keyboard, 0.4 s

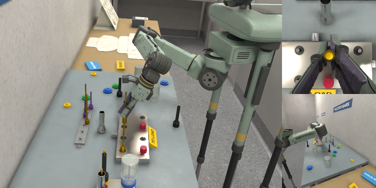R -19 621 997, -47 88 -1, -1 0 100, 4. Base. Camera 715, 3 47 88, 100 -7 0

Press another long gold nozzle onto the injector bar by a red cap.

> d1 f5 s1 i1 x4
